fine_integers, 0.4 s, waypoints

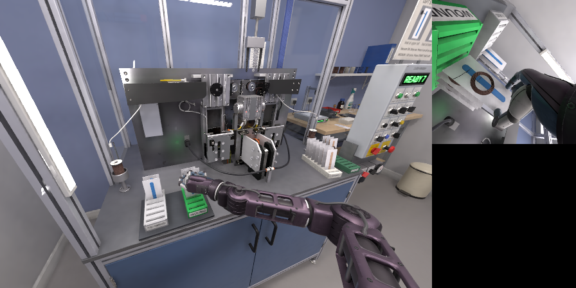R 594 -105 155, 100 0 2, 0 100 -1, 31, tips 12 10 94, 12 69 95, 5 38 53, -8 35 48, -18 35 43. Base. Head -20 26. Camera 137 -34 496, 85 -31 -44, -34 -94 0
59379,-10542,15549,-64,15481,-41,3111,1235,985,9437,1236,6904,9468,545,3808,5301,-818,3549,4769,-1827,3512,4343,0,0,0,-3496,4492

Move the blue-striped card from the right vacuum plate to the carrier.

59445,-10535,13180,-128,15501,-109,1610,1256,1355,9393,1273,6540,9427,545,3810,5294,-825,3487,4836,-1802,3516,4341,-6,72,0,-3493,4494
